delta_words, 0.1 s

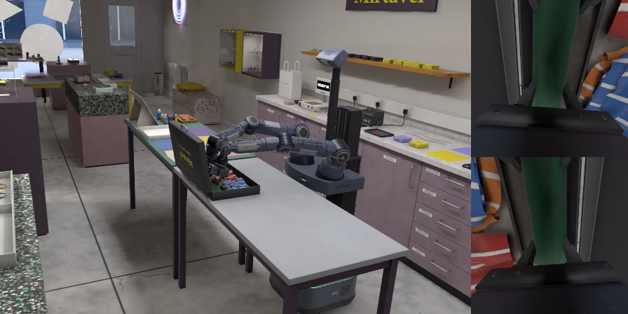R -146 892 2397, -27 96 -13, -86 -30 -42, 52. L -89 893 2276, -27 95 -13, 86 30 41, 52. Base. Camera 1774, 1 30 95, 100 -4 0

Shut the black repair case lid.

R right 1 up 4 tipaway 0 L right 1 up 6 away 1 B500500500
